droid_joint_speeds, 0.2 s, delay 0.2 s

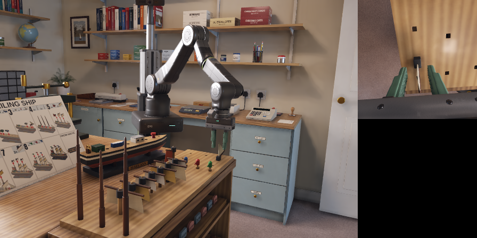R joints -16 61 61 0 58 60, 688 108 82, 0 0 -100, -70 -71 0, 36. Torso joints 488. Base. Camera 1761 -411 403, -94 30 -18, 30 95 3

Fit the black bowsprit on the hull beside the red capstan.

[0.00, 0.00, 0.01, 0.00, 0.00, 0.00, 0.68, 0.000, 0.000, 0.000, 0.00]
